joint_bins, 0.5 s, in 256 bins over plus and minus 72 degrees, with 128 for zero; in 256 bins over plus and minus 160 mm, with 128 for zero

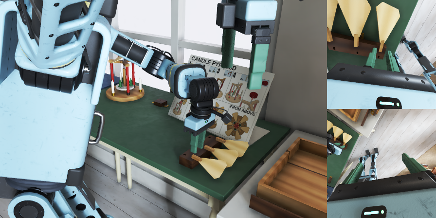R joints -1 126 36 118 -53 87 -137, 352 -320 456, 0 0 -100, 0 -100 0, 110. L joints 72 17 -80 97 60 -96 27, 393 35 84, -4 5 -100, -77 -64 0, 28. Torso joints 486. Base. Camera 129 -806 613, 16 90 -41, 98 -18 0

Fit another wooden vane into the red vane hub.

128 128 128 128 128 128 128 255 127 128 127 126 126 130 127 65 128 128 128 128
